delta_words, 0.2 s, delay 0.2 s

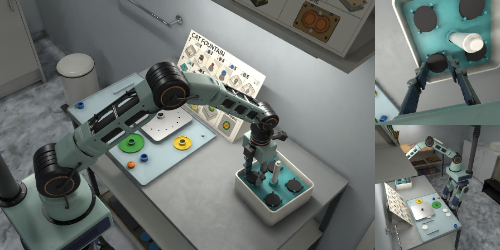R 220 1107 831, 0 100 0, 57 0 -82, 47. Base. Camera 1205, -1 72 69, 100 1 0

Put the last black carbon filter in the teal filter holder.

R down 10 close 9 B500500500
